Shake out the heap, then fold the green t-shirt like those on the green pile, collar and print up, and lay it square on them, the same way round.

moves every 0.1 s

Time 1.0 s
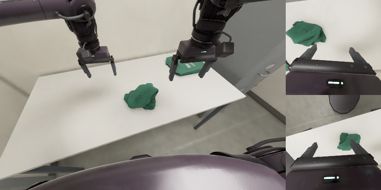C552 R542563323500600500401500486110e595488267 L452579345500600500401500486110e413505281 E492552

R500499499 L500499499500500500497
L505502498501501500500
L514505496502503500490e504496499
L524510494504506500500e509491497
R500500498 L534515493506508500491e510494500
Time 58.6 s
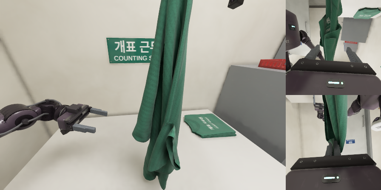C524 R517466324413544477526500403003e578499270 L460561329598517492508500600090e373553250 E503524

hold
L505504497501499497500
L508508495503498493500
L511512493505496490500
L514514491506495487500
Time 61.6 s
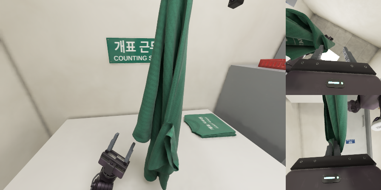C524 R517466323413544477526500403003e577499270 L484577322542416534411470535066e395599272 E503524

L501499499500499499503
hold
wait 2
L500499499500500500495
hold
hold
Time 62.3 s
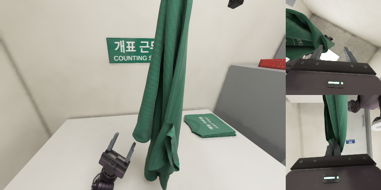C524 R517466323413544477526500403003e577499270 L484577322541416535411470534069e396600271 E503524

L500499498501500500505
hold
L501500499
L502500500499502500500
L504499500498505499500
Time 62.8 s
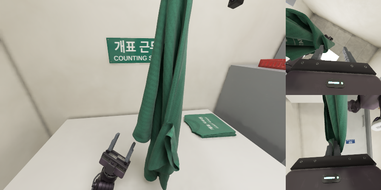C524 R517466323413544477526500403003e577499270 L484577323542416534412471537064e396601271 E503524

L508497500498508497492e505507498
L511496501497511496500e507511496
L512496502496514496488e507510497
L512495503496514496500e507510497
L512493503496514496495e508510497
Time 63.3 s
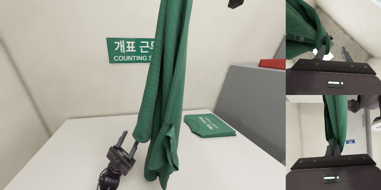C524 R517466323413544477526500403003e577499269 L490575324543415530421481558047e399605270 E503524

L512492503496514496500e508510497
L512491503497513497497e509508500
L512489504497510497500
L512485504498506498500
L511482505
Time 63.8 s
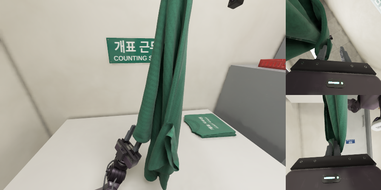C524 R517466323413544477526500403003e577499269 L497568327543414526432488573044e403609271 E503524

L510479505500501500500
L509478504
L508480503
L506485502
L503491501
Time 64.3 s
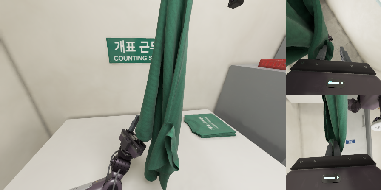C524 R517466323413544477526500403003e577499269 L501559330543414526433488573044e405607275 E503524

L501496499
hold
hold
hold
hold
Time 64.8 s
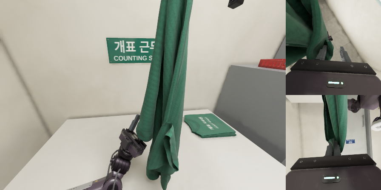C524 R517466323413544477526500403003e577499269 L501558330543414526433488573044e405606276 E503524

L499499499
hold
hold
hold
hold
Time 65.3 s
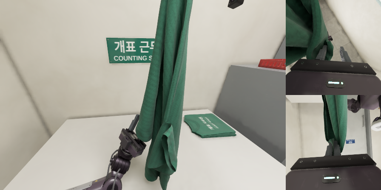C524 R517466323413544477526500403003e577499269 L501558330543414526433488573044e405606276 E503524

hold
hold
hold
hold
hold
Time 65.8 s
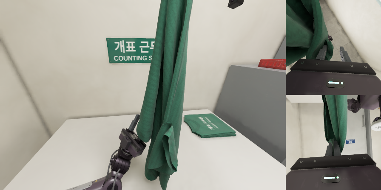C524 R517466323413544477526500403003e577499269 L501558330543414526433488573044e405606276 E503524

hold
hold
hold
hold
hold
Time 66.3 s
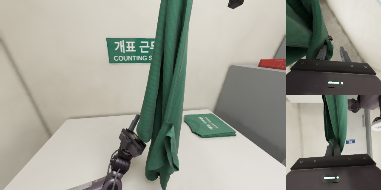C524 R517466323413544477526500403003e577499269 L501558330543414526433488573044e405606276 E503524

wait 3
L499500499500500500478
hold
L500499498
hold
hold
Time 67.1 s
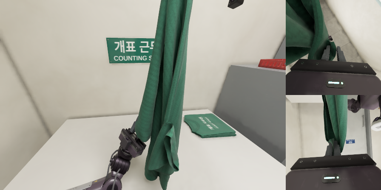C524 R517466323413544477526500403003e577499269 L501558330543414526433488573022e405606275 E503524

hold
L500499499500500500490
L500499499500500500490
L500499499500500500494
L500499499500500500494
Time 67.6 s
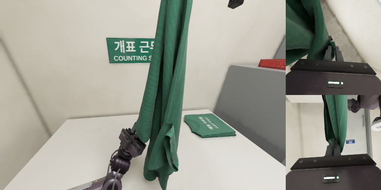C524 R517466323413544477526500403003e577499269 L501558330543414526433488573012e405606275 E503524

L500499498500500500494
hold
hold
L500500499
hold
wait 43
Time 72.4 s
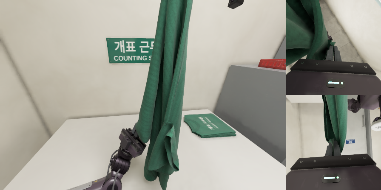C524 R517466323413544477526500403003e577499269 L501558330543414526433488573003e405606275 E503524

R503500499500502501500 L495494501499501503500
R506500501500504501500 L490487503497502506500
R508499503500506501500 L486479505494503508500e470471497
R510498505500508501500 L483475507492504510500
R512499505500509502500 L481473508492504512500
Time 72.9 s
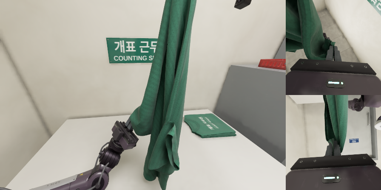C524 R521466326411543485517501401003e582499267 L495550333554422531438487577003e392594273 E503524

R512499506500510502500 L482473508492505512500
R513499506500510502500 L483472507492505512500
R513499505500509501500 L483472507492504512500
R513499505500509501500 L484472506492504512500
R512499506499509502500 L485471505492505512500
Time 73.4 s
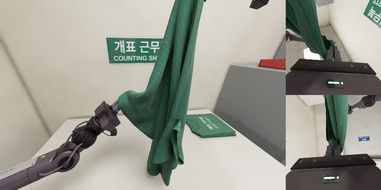C524 R528465330408540501499501400003e589499262 L486535338573442536448487584003e378573262 E503524

R513499505500509502500 L486471505491505512500
R513500505500509501500 L487471505491504512500
R513499505500510502500 L487469504492502512500
R513499505501510502500 L487468504493499511500
R513500505501509502500 L487468505493498510500
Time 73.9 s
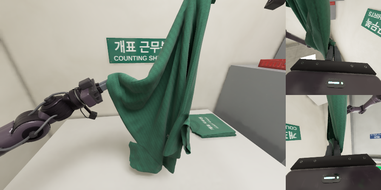C524 R535465334409536518481500402003e595500258 L478518341585466540455490589003e373562254 E503524

R513501505501509502500 L487468505492498510500
R513501505501509501500 L487467505492497510500
R513501505501509501500 L488467504492497510500
R513501504501509502500 L488467503492498510500e507484521
R513502504500509502500 L489467503493498510500
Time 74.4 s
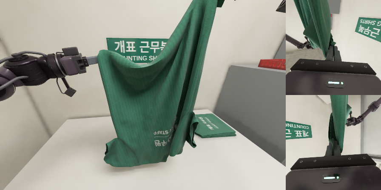C524 R541466338412533534464501407003e602503255 L470500344588489547452495588003e375555260 E503524

R513502504500509502500 L490467503493497510500
R513503504501509502500 L490467503492497510500
R513503504501509502500 L491467502492497510500
R513503504501509501500 L492467501493497510500
R512503503501509501500 L492466501493498510500
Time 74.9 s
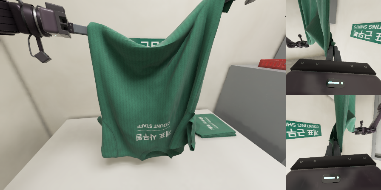C524 R548468341418530550448501415003e608507251 L464482346585512551449498586003e385536273 E503524

R511503502501508502500 L493467500493498510500e531442500
R510502501500507502500 L495473499494498508500e528448491
R508501500500505501500 L495480498496498505500e523462489
R502500499 L496489499498498503500e514480494
R499500500 Le506493499
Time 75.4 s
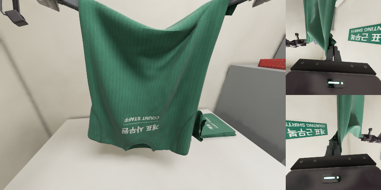C524 R553469343424527558439500421003e611510250 L461469347581528551447500585003e398513270 E503524

hold
hold
hold
hold
L501499497
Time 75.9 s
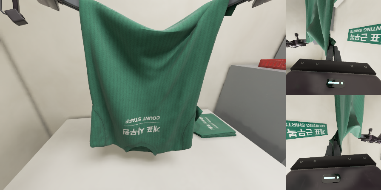C524 R553470343424528558439500421003e611510250 L461469347581528552446500584003e398513270 E503524

R500498497 L501499497
hold
hold
hold
hold
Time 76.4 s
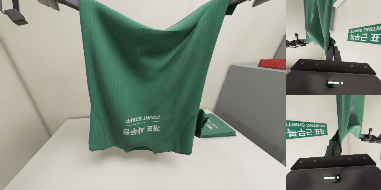C524 R553469343424528558439500421003e611510249 L462469347581528552446500584003e398513270 E503524

hold
hold
hold
hold
hold
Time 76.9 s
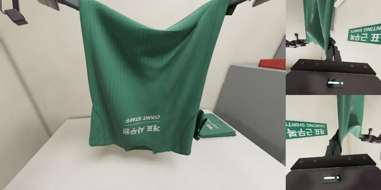C524 R552469343424528558439500421003e611510250 L462469347581528552446500584003e398513270 E503524

hold
hold
hold
hold
hold
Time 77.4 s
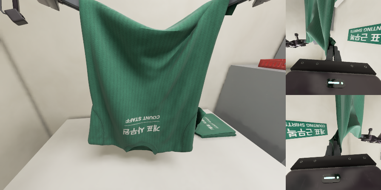C524 R552469343424528558439500421003e611510250 L462469347581528552446500584003e398513270 E503524

hold
hold
hold
hold
hold
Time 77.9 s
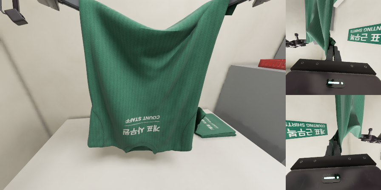C524 R553469343424528558439500421003e611510250 L462469347581528552446500584003e398513270 E503524

hold
hold
hold
hold
hold
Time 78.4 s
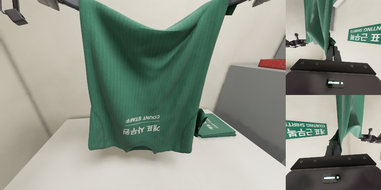C524 R552469343424528558439500421003e611510250 L462469347581528552446500584003e398513270 E503524

hold
hold
hold
hold
hold
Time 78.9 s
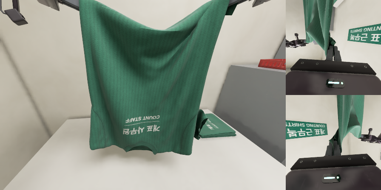C524 R552469343424528558439500421003e611510250 L462469347581528552446500584003e398513270 E503524

hold
hold
hold
hold
hold
